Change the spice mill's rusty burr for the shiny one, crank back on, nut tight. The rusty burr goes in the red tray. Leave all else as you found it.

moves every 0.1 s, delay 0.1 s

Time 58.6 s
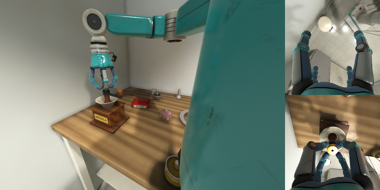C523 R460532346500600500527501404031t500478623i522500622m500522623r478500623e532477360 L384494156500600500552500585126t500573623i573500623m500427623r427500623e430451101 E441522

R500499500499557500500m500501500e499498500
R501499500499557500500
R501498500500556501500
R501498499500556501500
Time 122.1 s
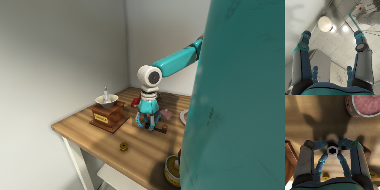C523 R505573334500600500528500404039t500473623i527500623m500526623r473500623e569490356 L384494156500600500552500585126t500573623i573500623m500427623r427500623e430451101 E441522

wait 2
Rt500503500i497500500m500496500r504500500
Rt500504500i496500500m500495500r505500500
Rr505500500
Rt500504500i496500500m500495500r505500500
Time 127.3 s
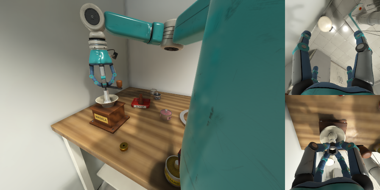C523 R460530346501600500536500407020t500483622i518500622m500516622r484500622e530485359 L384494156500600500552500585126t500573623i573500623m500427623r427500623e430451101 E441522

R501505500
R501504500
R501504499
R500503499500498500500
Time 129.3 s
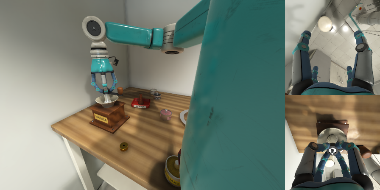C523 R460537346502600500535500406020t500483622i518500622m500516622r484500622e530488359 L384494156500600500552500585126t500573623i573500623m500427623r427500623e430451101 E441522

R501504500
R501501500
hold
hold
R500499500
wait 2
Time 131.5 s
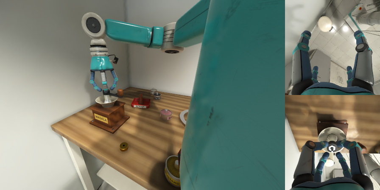C523 R460531346501600500537500407036t500474622i525500623m500524623r476500623e530485359 L384494156500600500552500585126t500573623i573500623m500427623r427500623e430451101 E441522

R521481467500489501500
R526496458500488500500
R527510457500488500500t500499501
R524525461500488500500
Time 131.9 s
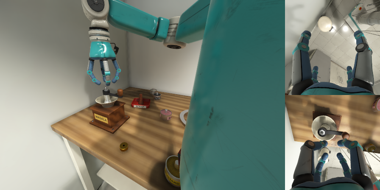C523 R469526331500600501552501415038t500474622i526500623m500526623r474500623e535484360 L384494156500600500552500585126t500573623i573500623m500427623r427500623e430451101 E441522

R521535467499488500500
R518542471499488499500
R516544474500489500500
R514543477500490500500
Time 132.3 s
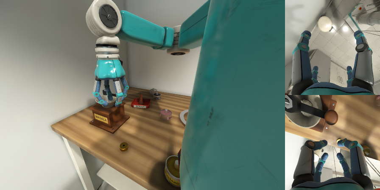C523 R477541317500600500566500425039t500473623i526500623m500526623r474500623e537493359 L384494156500600500552500585126t500573623i573500623m500427623r427500623e430451101 E441522

R513539479500490500500
R511532483500492500500
R509524487500494500500
R506516491500496500500
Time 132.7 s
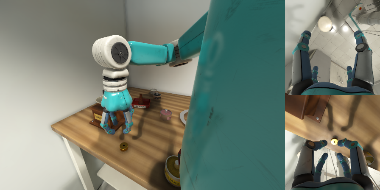C523 R482557309500600500576500434039t500473623i526500623m500526623r474500623e537503356 L384494156500600500552500585126t500573623i573500623m500427623r427500623e430451101 E441522

R503510494
R502504497500499500500
hold
hold
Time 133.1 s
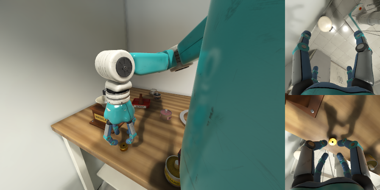C523 R484561307500600500578500437039t500473623i526500623m500526623r474500623e537505356 L384494156500600500552500585126t500573623i573500623m500427623r427500623e430451101 E441522

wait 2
R500503501
R500508501
R501513501
R501516501
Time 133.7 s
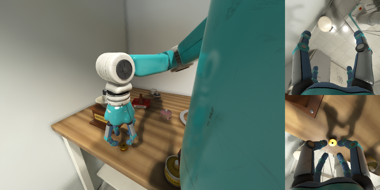C523 R483565308500600500578500437039t500473623i526500623m500526623r474500623e538506355 L384494156500600500552500585126t500573623i573500623m500427623r427500623e430451101 E441522

R501517500
R500516500
R500512500
R501507500
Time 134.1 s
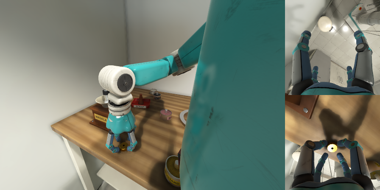C523 R484572308500600500578500437039t500473623i526500623m500526623r474500623e539509354 L384494156500600500552500585126t500573623i573500623m500427623r427500623e430451101 E441522

hold
hold
hold
Rt500506500i496500500m500496500r505500500
hold
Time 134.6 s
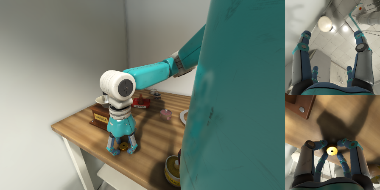C523 R484573308500600500578500437039t500473623i526500623m500526623r474500623e539510354 L384494156500600500552500585126t500573623i573500623m500427623r427500623e430451101 E441522

Rt500506500i496500500m500496500r505500500
Rt500506500i496500500m500496500r505500500
Rt500506500i496500500m500496500r505500500
Rt500506500i496500500m500496500r505500500
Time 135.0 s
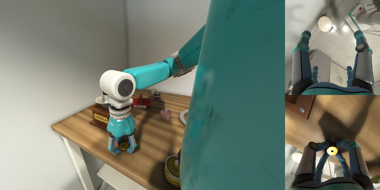C523 R484573308500600500578500437027t500481624i521500623m500521623r479500623e539510354 L384494156500600500552500585126t500573623i573500623m500427623r427500623e430451101 E441522

Rt500500499i496500500m500501500r501500500
Rt500504498i497500499m500496498r504500498
Rt500510495i489500495m500487494r513500494
Rt500515492i482500490m500480490r520500489
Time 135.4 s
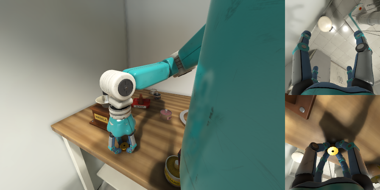C523 R484573308500600500578500437023t500483623i519500623m500520623r482500623e539510354 L384494156500600500552500585126t500573623i573500623m500427623r427500623e430451101 E441522

R500499499t500516492i480500489m500478489r522500488
hold
hold
hold
R500493500500499500500
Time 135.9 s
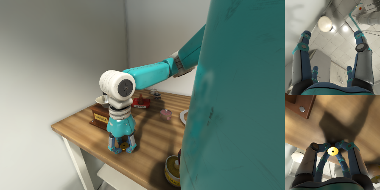C523 R484573308500600500578500437022t500484623i518500622m500520622r482500623e539510354 L384494156500600500552500585126t500573623i573500623m500427623r427500623e430451101 E441522

R501486500500498500500
R501475500500496500500
R500464500500494500500
R498453502500492500500
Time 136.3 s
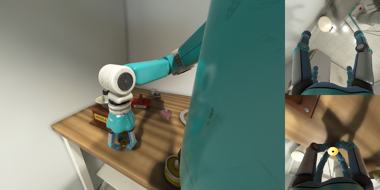C523 R484563308500600500581500441022t500484623i518500622m500520622r482500623e538504356 L384494156500600500552500585126t500573623i573500623m500427623r427500623e430451101 E441522

R496448505500490500500
R493448511500490500500
R490450517500490500500
R485454524500490500500
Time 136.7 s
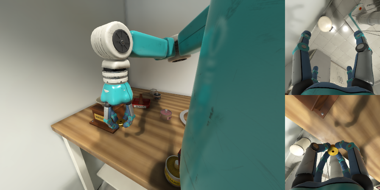C523 R481544311500600500588501452022t500484623i518500622m500520622r482500623e536490359 L384494156500600500552500585126t500573623i573500623m500427623r427500623e430451101 E441522

R482459530500490499500
R479464534500491499500
R477469537500491500500
R476478539500490500500
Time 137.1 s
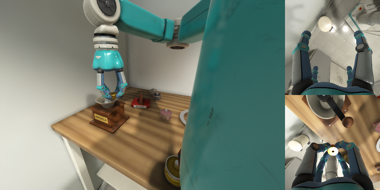C523 R473528325500600500594500465022t500484623i518500622m500520622r482500623e535481360 L384494156500600500552500585126t500573623i573500623m500427623r427500623e430451101 E441522

R476486541500490500500
R478494537500492500500
R481499530501493500500
R487505521501495501500
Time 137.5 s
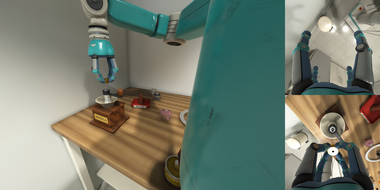C523 R462523342501600500598499479022t500484623i518500622m500520622r482500623e531480360 L384494156500600500552500585126t500573623i573500623m500427623r427500623e430451101 E441522

R492509513
R497510506500499500500
R500508502
R500504499
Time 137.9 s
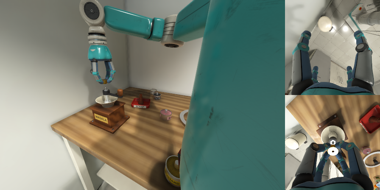C523 R460527346500600500598499482022t500484623i518500622m500520622r482500623e530482359 L384494156500600500552500585126t500573623i573500623m500427623r427500623e430451101 E441522

R500501499501500501500
hold
hold
hold
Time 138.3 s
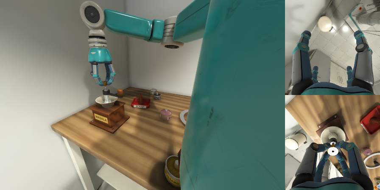C523 R459528346500600500598500482022t500484623i518500622m500520622r482500623e531482359 L384494156500600500552500585126t500573623i573500623m500427623r427500623e430451101 E441522

hold
R501500500
R501502500
R501504500
R501504499
R501503499
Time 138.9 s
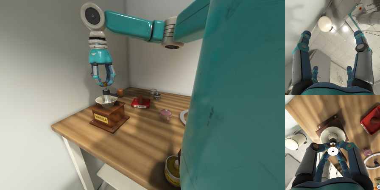C523 R460530346500600500598500482022t500484623i518500622m500520622r482500623e531483359 L384494156500600500552500585126t500573623i573500623m500427623r427500623e430451101 E441522

R501503499
R500504500
R500503500
R500502500
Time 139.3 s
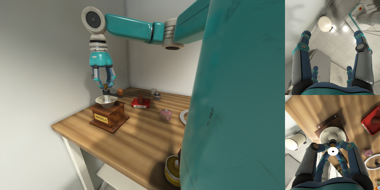C523 R459532346500600500598500482022t500484623i518500622m500520622r482500623e531484359 L384494156500600500552500585126t500573623i573500623m500427623r427500623e430451101 E441522

R501501499
R501500499500500500500
Rt500513494i483501492m499482492r518501492
Rt500514493i481501490m499480490r519501490
Rt500515492i480501489m499479489r520501489
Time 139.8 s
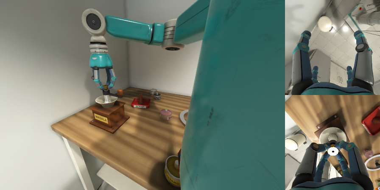C523 R460532346500600500598500482022t500484623i518500622m500520622r482500623e531484359 L384494156500600500552500585126t500573623i573500623m500427623r427500623e430451101 E441522

R500500500500505500500i480501489m499479489r521501489
R500500500500514500500i480501489r521501489
R501500500500522500500
R501500500500526500500
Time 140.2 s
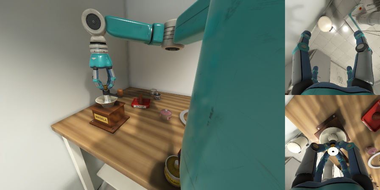C523 R459532346500600500593500464022t500484623i518500622m500520622r482500623e531485359 L384494156500600500552500585126t500573623i573500623m500427623r427500623e430451101 E441522

R501500500500527500500
R501500500500527500500
R501500500500527500500
R501500500499527500500
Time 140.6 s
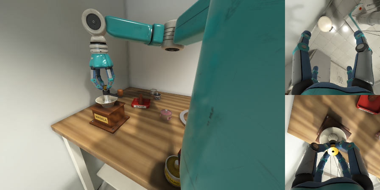C523 R460532346500600500572500431022t500484623i518500622m500520622r482500623e531485359 L384494156500600500552500585126t500573623i573500623m500427623r427500623e430451101 E441522

R501500500499527500500
R501500500500527500500
R501500500500527500500
R501500500500527500500
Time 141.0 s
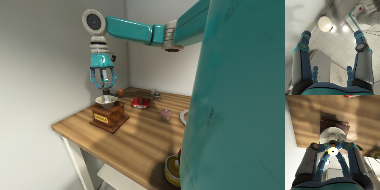C523 R460532347500600500540500408022t500484623i518500622m500520622r482500623e531486359 L384494156500600500552500585126t500573623i573500623m500427623r427500623e430451101 E441522

R501500500500527500500
R501500500500527500500
R501500500500527500500
R501500500500527500500
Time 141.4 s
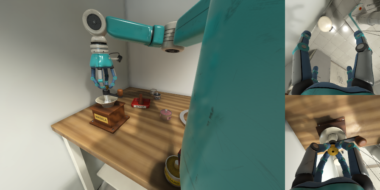C523 R460532347500600500501500400022t500484623i518500622m500520622r482500623e531487359 L384494156500600500552500585126t500573623i573500623m500427623r427500623e430451101 E441522

R501500500500527500500
R501500500500527500500
R501500500500527500500e500499500
R501500499500527500500
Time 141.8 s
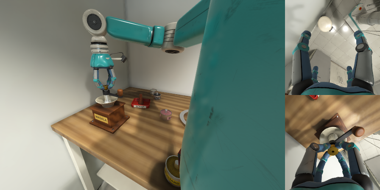C523 R460532347500600500462500408022t500484623i518500622m500520622r482500623e531487359 L384494156500600500552500585126t500573623i573500623m500427623r427500623e430451101 E441522

R501500499500527500500
R501500500500527500500
R501500499500527500500
R501500499500527500500
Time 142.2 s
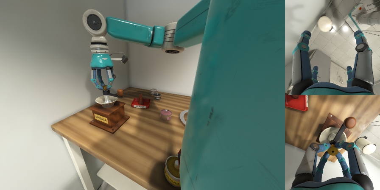C523 R460533346500600500425500434022t500484623i518500622m500520622r482500623e531487359 L384494156500600500552500585126t500573623i573500623m500427623r427500623e430451101 E441522

R501500499500527500500
R501499499500527500500
R501499499500526500500
R501500499500526501500
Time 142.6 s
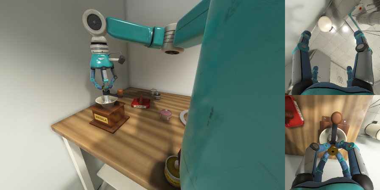C523 R460533346500600500405500468022t500484623i518500622m500520622r482500623e531488359 L384494156500600500552500585126t500573623i573500623m500427623r427500623e430451101 E441522

R501500499500527501500
R501499499500527500500
R501500499500527500500i481501490m499479490r521501489
R501500499500527500500i481501489m499479489r521501488
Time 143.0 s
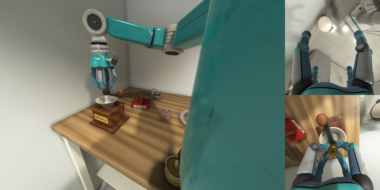C523 R460533346500600500400500503022t500484623i518500622m500520622r482500623e531489359 L384494156500600500552500585126t500573623i573500623m500427623r427500623e430451101 E441522

R501499499499527500500i481501490m499479490r521501489e500500500
R501499499499527500500i481501489m499479489r521501488
R501499499500526500500t500514493i481501490m499479490r521501489
R501500499500526501500t500512494i484501492m499482491r518501491
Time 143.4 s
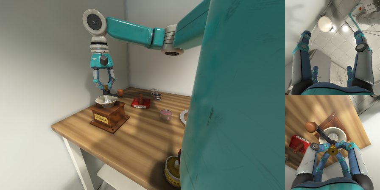C523 R460533346500600500409500541022t500484623i518500622m500520623r482500623e531489359 L384494156500600500552500585126t500573623i573500623m500427623r427500623e430451101 E441522

R501500499500527501500t500514493i482501490m499480490r520501489
R501499499500527500500i481501489m499479489r521501488
R501499499500527500500i481501490m499479489r521501489
R501499499500527500500i481501490m499479489r521501489
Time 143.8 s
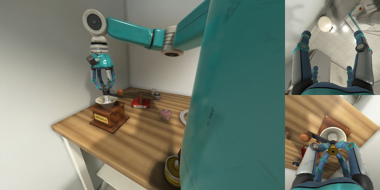C523 R460533346500600500432500574022t500484623i518500622m500520623r482500623e531490359 L384494156500600500552500585126t500573623i573500623m500427623r427500623e430451101 E441522

R501499499500527500500i481502490m499479489r521502489
R500499499500526500500i481502490m499479489r521502489
R500499499500526500500i480502490m499479489r521502489
R501499499500527500500i481502490m499479489r521502489e499500500
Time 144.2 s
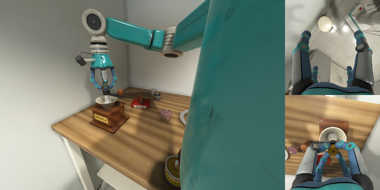C523 R460533346500600500471500596022t500484623i518500622m500520623r482500623e530491358 L384494156500600500552500585126t500573623i573500623m500427623r427500623e430451101 E441522

R501499499500527501500i481502490m499479489r521502489
R500499499500527501500i480502489m499479489r521502488
R500499499500527500500i480502489m499479489r521502488
R500499499500527500500i480502489m499479489r521502488
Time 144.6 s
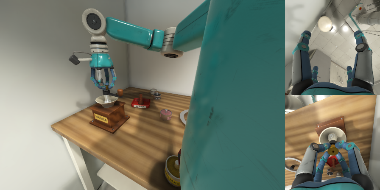C523 R460532346500600500506500600022t500484623i518500622m500520623r482500623e530491358 L384494156500600500552500585126t500573623i573500623m500427623r427500623e430451101 E441522

R500499499500526500500i480502489m499479489r521502489
R501499499500526500500i480502490m499479489r521502489
R500499499500527500500i480502490m499479489r521502489
R500499499500527500500i480502489m499479489r521502489
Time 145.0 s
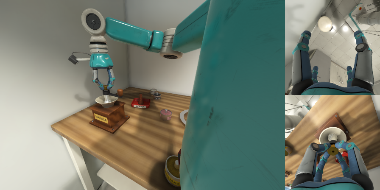C523 R460532346500600500544500590022t500484623i518500622m500520623r482500623e530493358 L384494156500600500552500585126t500573623i573500623m500427623r427500623e430451101 E441522

R500499500500527501500i480502489m499479489r521502489
R500499500500527501500i480502489m499479489r521502489
R501499499500521500500i480502489m499479489r521502488
R501499499500510500500i480502489m499479489r521502488e499499500
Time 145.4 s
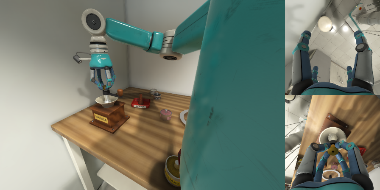C523 R460532346500600500573500568022t500484623i518500622m500520623r482500623e530494358 L384494156500600500552500585126t500573623i573500623m500427623r427500623e430451101 E441522

Rt500513494i482502491m499481491r519502490
R501499499t500514493i480502489m499479489r521502489
Ri480502489m499479489r521502489
Rt500507496i489501495m499489495r511501495
Rt500500499i499500500m500499500r501500500
Rt500498500i501500500m500501500r499500500
Rt500497500i502500500m500503500r497500500
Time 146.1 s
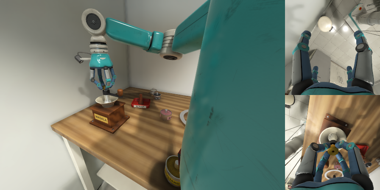C523 R460532346500600500575500566024t500483623i519500623m500521623r482500623e530493358 L384494156500600500552500585126t500573623i573500623m500427623r427500623e430451101 E441522

R500500499500488500500t500497500i503500500m500504500r496500500
R500499500501466500500t500497500i503500500
R501498500501450500500i503500500
R501498500500444500500t500497500i501500500m500501500
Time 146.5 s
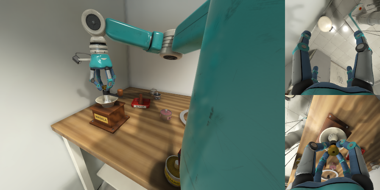C523 R460533346500600500549500587032t500479623i523500623m500524623r478500623e530492358 L384494156500600500552500585126t500573623i573500623m500427623r427500623e430451101 E441522

R501498500500444499500m500499500r499500500
R501498501500445499500
R501498500500445500500
R500498500500444500500
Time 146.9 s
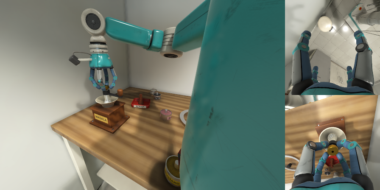C523 R460532346500600500470500595034t500477623i523500623m500524623r477500623e530491358 L384494156500600500552500585126t500573623i573500623m500427623r427500623e430451101 E441522

R500498500500443500500
R501499500500443500500e500493501
R501499500500444500500
R501498500500444500500
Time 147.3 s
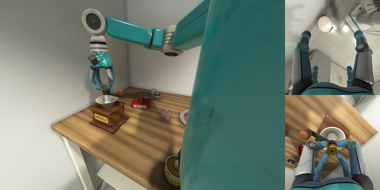C523 R460532346500600500409500541033t500477623i523500623m500524623r477500623e531488359 L384494156500600500552500585126t500573623i573500623m500427623r427500623e430451101 E441522

R501498500500444499500
R500498500501444499500
R500498499500444500500
R501499499500444500500
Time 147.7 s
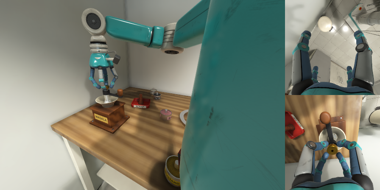C523 R460532346500600500412500452033t500477623i523500623m500524623r477500623e531487359 L384494156500600500552500585126t500573623i573500623m500427623r427500623e430451101 E441522

R501499500500443500500
R501498500500444500500
R501498500500444500500
R501498500500444500500
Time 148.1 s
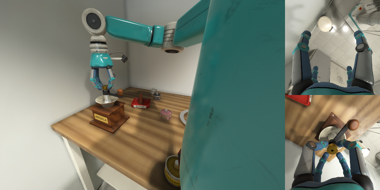C523 R460532346500600500466500406033t500477623i523500623m500524623r477500623e531487359 L384494156500600500552500585126t500573623i573500623m500427623r427500623e430451101 E441522

R501498500500444500500
R500498500501444500500
R500499500501444500500
R501499499500444500500
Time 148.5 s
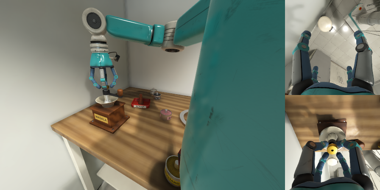C523 R460532346500600500556500417033t500477623i523500623m500524623r477500623e531486359 L384494156500600500552500585126t500573623i573500623m500427623r427500623e430451101 E441522

R501498500500444499500
R501498500500444499500e501493501
R501498500500456500500
R501499499500478500500
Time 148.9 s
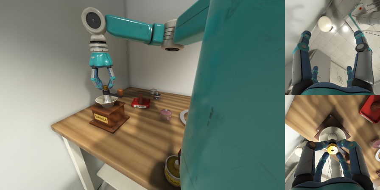C523 R460531346501600500596499474033t500477623i523500623m500524623r477500623e531483359 L384494156500600500552500585126t500573623i573500623m500427623r427500623e430451101 E441522

hold
R500499500
hold
hold
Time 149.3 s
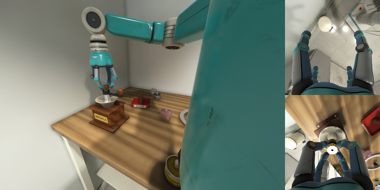C523 R460531346500600500599500484033t500477623i523500623m500524623r477500623e531483359 L384494156500600500552500585126t500573623i573500623m500427623r427500623e430451101 E441522

Rt500505500i496500500m500495500r505500500
R501499499500501501500
Rt500505500i496500500r505500500
R501498500500504500500t500501500i495500500m500495500r506500500
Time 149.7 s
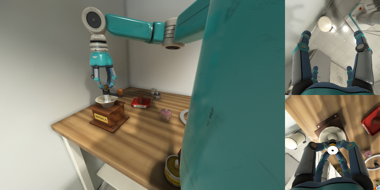C523 R460531346500600500599500483027t500480623i521500623m500520623r480500624e531483359 L384494156500600500552500585126t500573623i573500623m500427623r427500623e430451101 E441522

R501498500500522500500t500503499i497500499m500496499r504500499
R501499500500543500500t500508496i490500495m500489495r512500494
R501499500500554500500t500513493i484500491m500483491r518500490
R501499500500556500500t500510495i487500494m500487493r514500492
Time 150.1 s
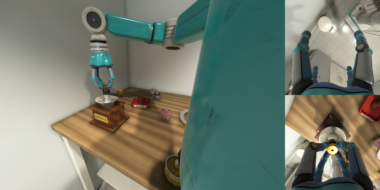C523 R460531346500600500577500436023t500481623i519500622m500518623r482500623e531484359 L384494156500600500552500585126t500573623i573500623m500427623r427500623e430451101 E441522

R501498500500557500500i488500495m500488494r514500493
R501498500500556500500
R501498500500556500500m500487494
R501498500500556501500
